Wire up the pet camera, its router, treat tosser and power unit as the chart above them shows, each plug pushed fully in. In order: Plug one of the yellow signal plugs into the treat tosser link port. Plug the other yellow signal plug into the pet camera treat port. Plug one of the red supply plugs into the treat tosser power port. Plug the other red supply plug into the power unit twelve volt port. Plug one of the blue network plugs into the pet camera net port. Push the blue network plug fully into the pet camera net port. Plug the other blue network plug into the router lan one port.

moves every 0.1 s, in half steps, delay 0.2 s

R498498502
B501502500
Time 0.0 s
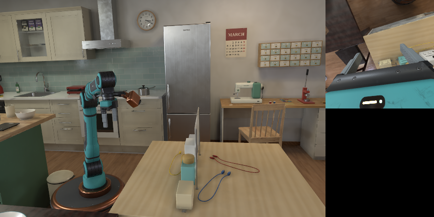C513 R428588569500600500522500598110

B503507500
R499496504 B505515500
B508523500
B510531501
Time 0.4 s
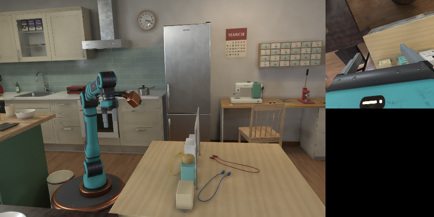C513 R430589572500600500522500598110

B513538501
B515544501
B518550500
B519556501
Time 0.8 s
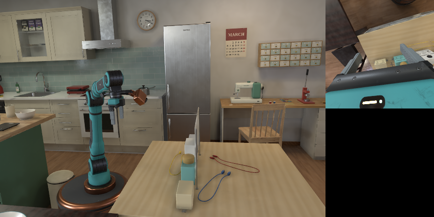C513 R439588586500600500521500598110

B521560501
B522564501
B523567501
B523569501
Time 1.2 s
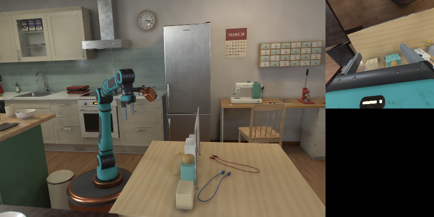C513 R452588608500600500521500598110

B524570501
B524571501
B524570501
B524568501
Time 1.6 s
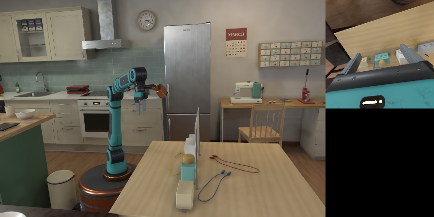C513 R469588635500600500521500598110

B523566501
B522563501
B520559501
B519554501
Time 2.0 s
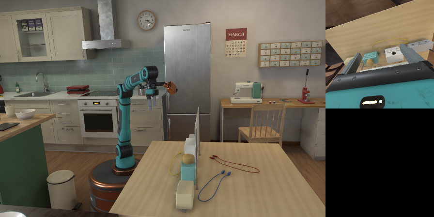C513 R484588660500600500521500598110

B517549501
B515542501
B512535501
B509528500
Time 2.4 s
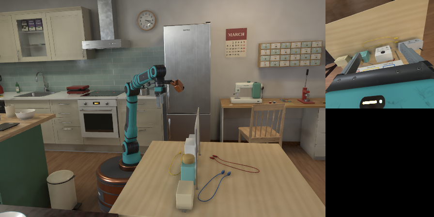C513 R496588679500600500520500598110

B507521500
B505514500
hold
B501503496
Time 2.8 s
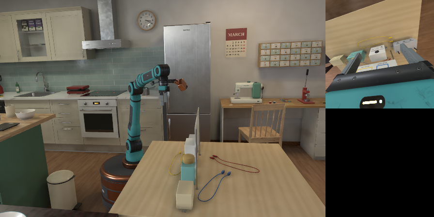C513 R501588688500600500520500598110

B503505489
B506511479
B509516471
B511520463
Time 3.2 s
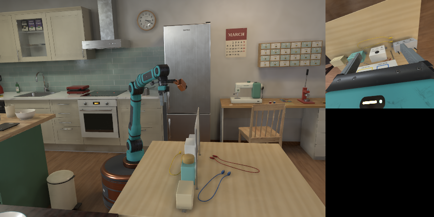C513 R498588687500600500523500597110

B513524455
B516527448
B518531441
B520534435
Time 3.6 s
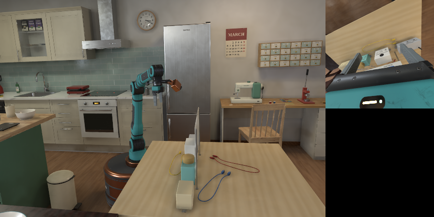C513 R486588685500600500535500594110

B522537429
B524539424
B525541420
B526543418
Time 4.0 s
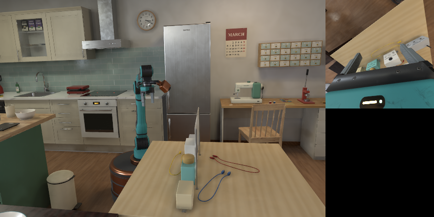C513 R467588685500600500553500585110

B527544416
B528545414
B528545413
B528544414
